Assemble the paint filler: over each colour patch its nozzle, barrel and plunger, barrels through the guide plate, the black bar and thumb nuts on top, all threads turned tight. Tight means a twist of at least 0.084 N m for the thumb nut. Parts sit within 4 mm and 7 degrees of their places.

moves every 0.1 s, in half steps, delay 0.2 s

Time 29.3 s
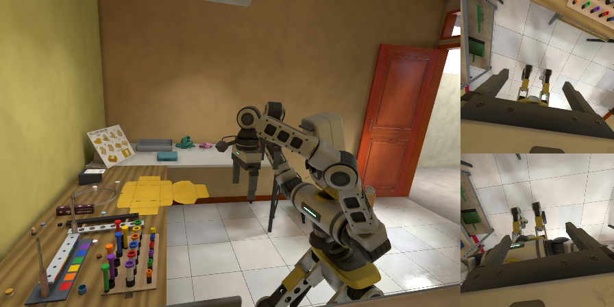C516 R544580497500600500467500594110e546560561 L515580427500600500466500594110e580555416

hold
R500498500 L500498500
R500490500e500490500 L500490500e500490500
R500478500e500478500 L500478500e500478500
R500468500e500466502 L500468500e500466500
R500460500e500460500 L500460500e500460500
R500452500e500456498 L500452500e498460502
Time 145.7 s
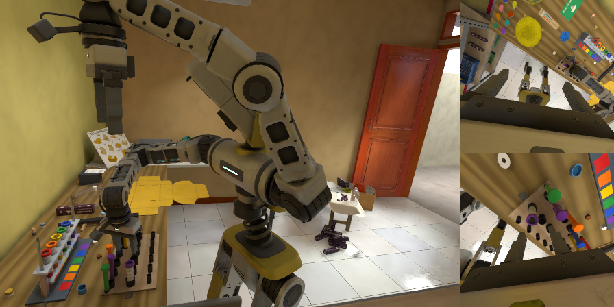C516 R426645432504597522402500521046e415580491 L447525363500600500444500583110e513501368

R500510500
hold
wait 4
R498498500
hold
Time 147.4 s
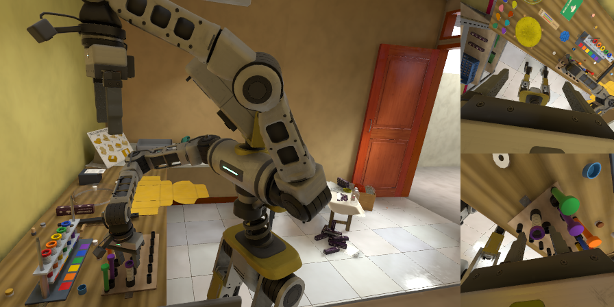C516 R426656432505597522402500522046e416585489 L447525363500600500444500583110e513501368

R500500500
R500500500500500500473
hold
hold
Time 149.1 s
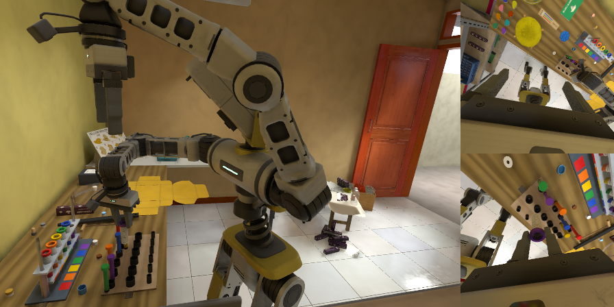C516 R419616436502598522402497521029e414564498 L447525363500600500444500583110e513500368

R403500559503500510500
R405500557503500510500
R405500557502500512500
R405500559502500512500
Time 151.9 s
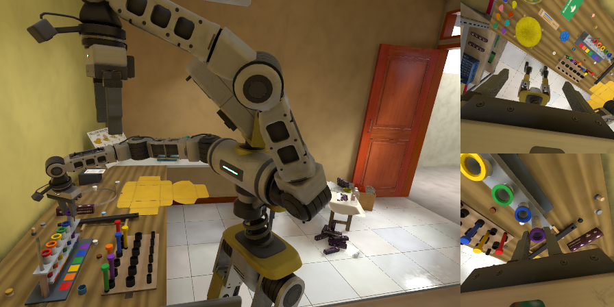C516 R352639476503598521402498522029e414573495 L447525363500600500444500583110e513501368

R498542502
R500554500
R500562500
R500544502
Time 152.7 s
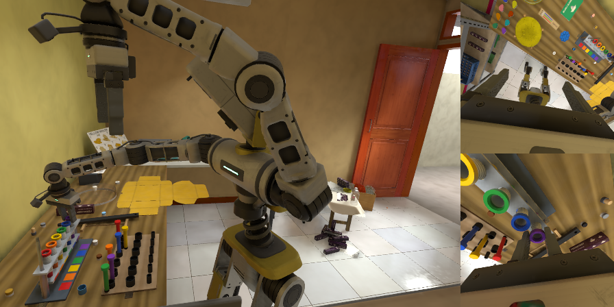C516 R352644476503598521402498522029e414575493 L447525363500600500444500583110e513501368

hold
R500502502500500498511
hold
hold
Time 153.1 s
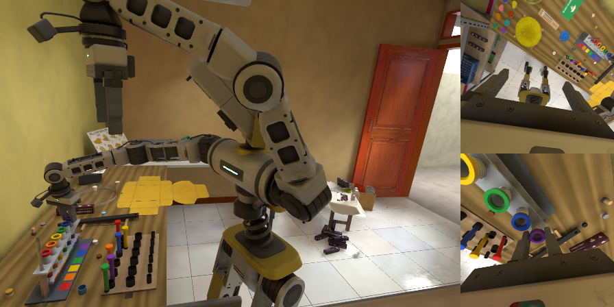C516 R352644476503598521402498521040e415575493 L447525363500600500444500583110e513501368

hold
R500498500
R500478500498500502500
R500452500496500501500
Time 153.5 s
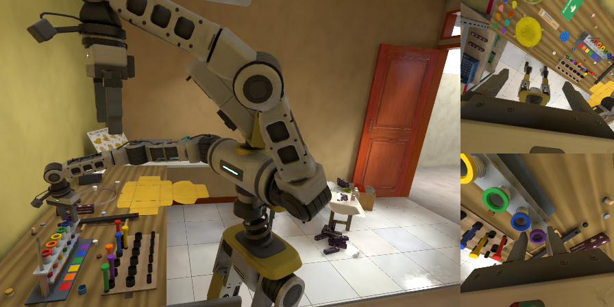C516 R352644476503598521402499522040e415575493 L447525363500600500444500583110e513501368

R502428500494500501500e504462531
R508412499492500501500
R523410505490500501500
R541418512490500501500
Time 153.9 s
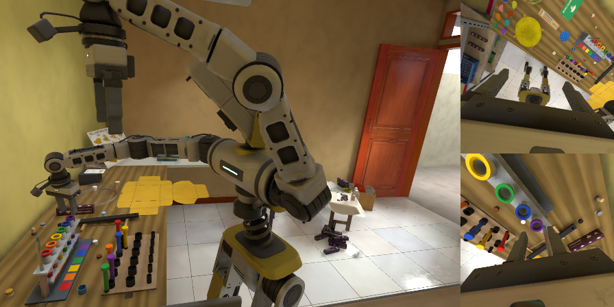C516 R353630476502599517402498521040e415569500 L447525363500600500444500583110e513501368

R564448521490500501500
R585480528492500501500
R594500532492500499500
R596504532490500499500
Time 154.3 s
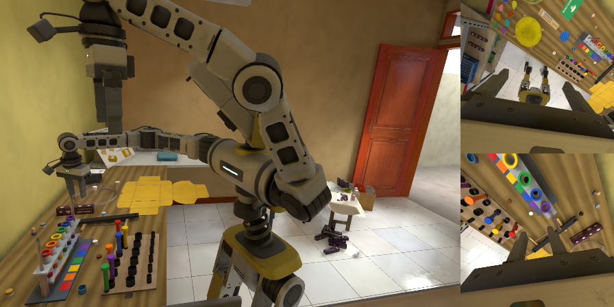C516 R365618480500600510402498521040e423565518 L447525363500600500444500583110e513501368

R595510530490500499500
R593518529492500501500
R572546522494500499500
R544578514
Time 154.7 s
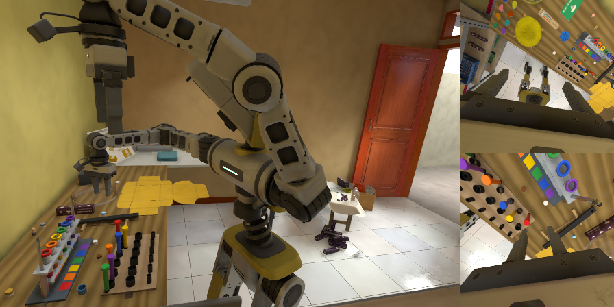C516 R386620487499600503402499521040e437564535 L447525363500600500444500583110e513501368

R521596507498500498500
R510596503
R506578501
R502556500
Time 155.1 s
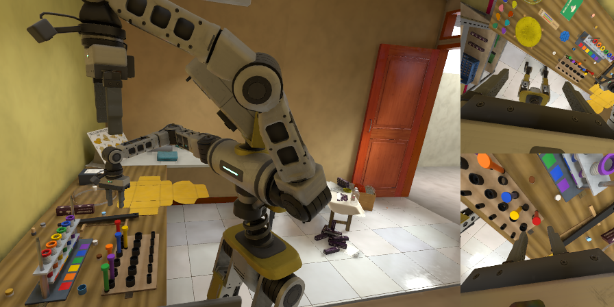C516 R392638489500600502402500521040e441565538 L447525363500600500444500583110e513501368

R500530500
hold
hold
R500500500
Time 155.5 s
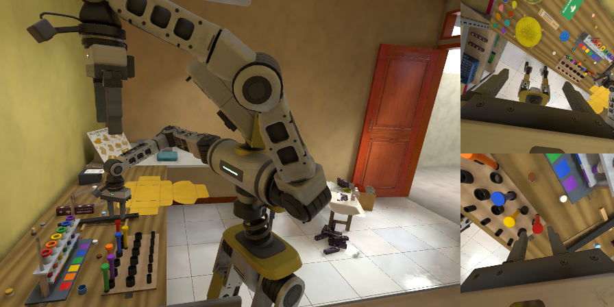C516 R393646489500600502402500521040e439566537 L447525363500600500444500583110e513501368

hold
R500514500
R500530502
R500534502
R500530500
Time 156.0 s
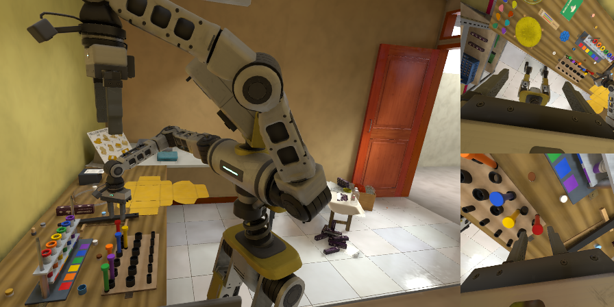C516 R393649489500600502402500521040e439567536 L447525363500600500444500583110e513501368

R500520498
hold
hold
R500498502498500500473
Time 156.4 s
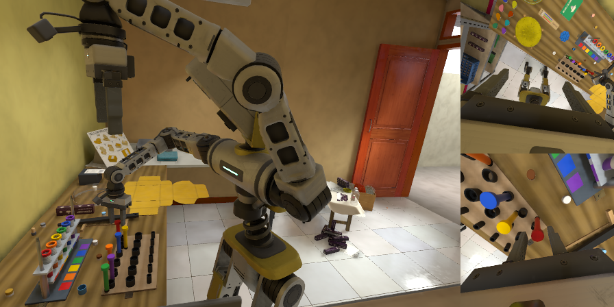C516 R393653489500600502402500521040e437568535 L447525363500600500444500583110e513501368

hold
R500500500
hold
R500498500
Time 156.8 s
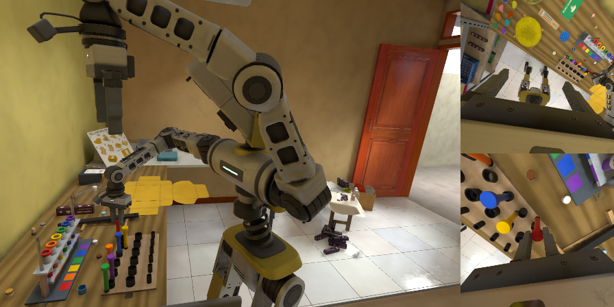C516 R392653489501600501402500521023e438568536 L447525363500600500444500583110e513501368

R500478500
R500448500
R499420496
R497402493
R492396483
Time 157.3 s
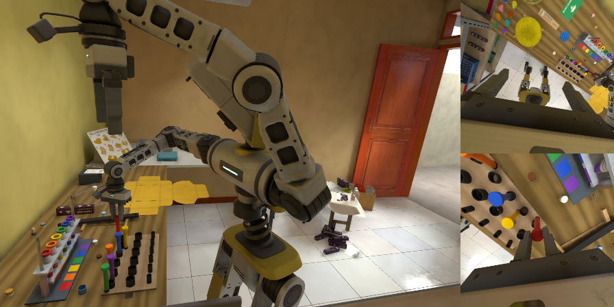C516 R392643489500600501402500521023e440566538 L447525363500600500444500583110e513501368

R488398474
R482406457
R476416442e455492459 Le500498500
R468432427
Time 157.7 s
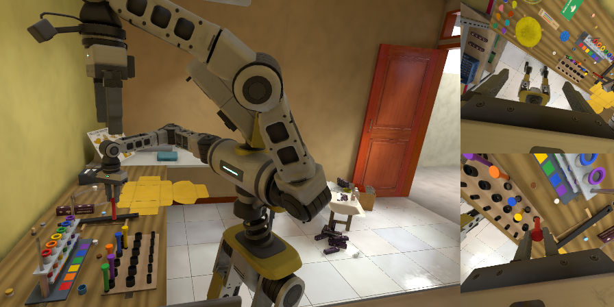C516 R390621483500600501402500521023e438565536 L447525363500600500444500583110e513501368

R462446416
R461468408
R457480403
R456492401500500502500
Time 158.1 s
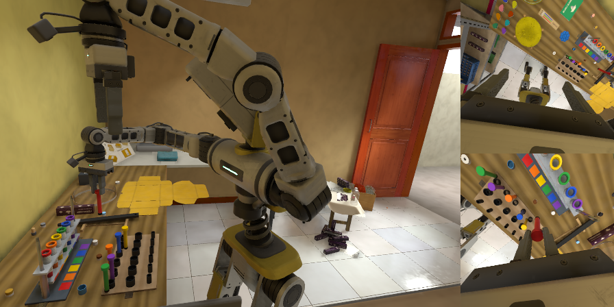C516 R382609465501600501402501521023e425563522 L447525363500600500444500583110e513501368

R458498401
R458502401
R456504401e469492391
R458510401e478492388
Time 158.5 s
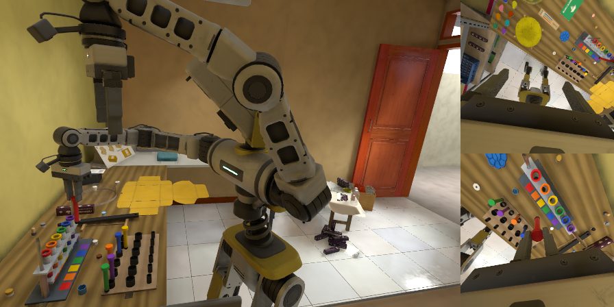C516 R373608444501600501402501521023e415562500 L447525363500600500444500583110e513501368

R461514408500500502500
R471524435
R482534467
R491528491
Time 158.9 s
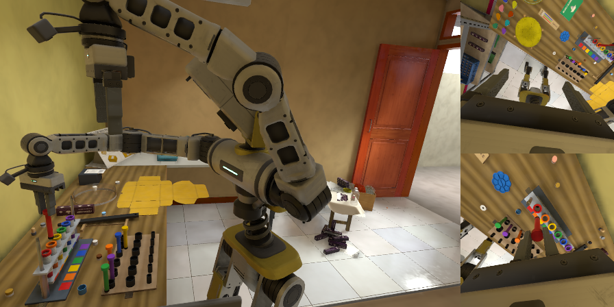C516 R365611425501600502402501522023e412562478 L447525363500600500444500583110e513501368

hold
R500502500
hold
hold
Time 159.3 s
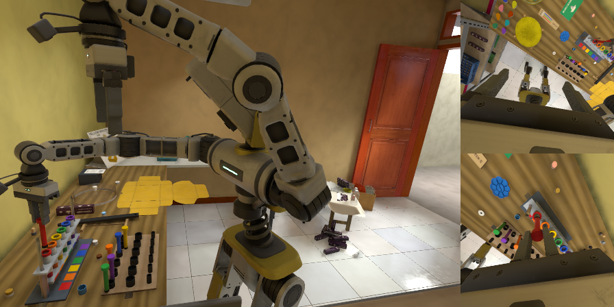C516 R364615423500600501402500521023e412564476 L447525363500600500444500583110e513501368

R500514500
R500530498
R500538498
R500540500
R500548500
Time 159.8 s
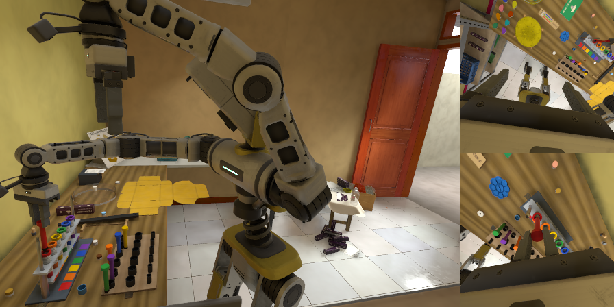C516 R364619423500600501402500521023e412566476 L447525363500600500444500583110e513501368

R500564500
R498568500
R500564500
R500556500
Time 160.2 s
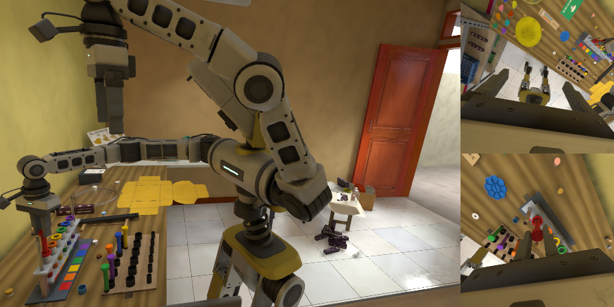C516 R364629423500600501402500522023e413571475 L448525363500600500444500583110e513501368

R500546500
R500526500
R500508500
R500506500
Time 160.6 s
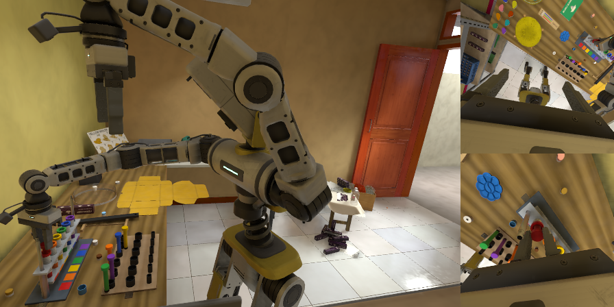C516 R364637423500600501402500522023e413574474 L448525363500600500444500583110e513501368

R500504500
hold
hold
R500504500500500500517
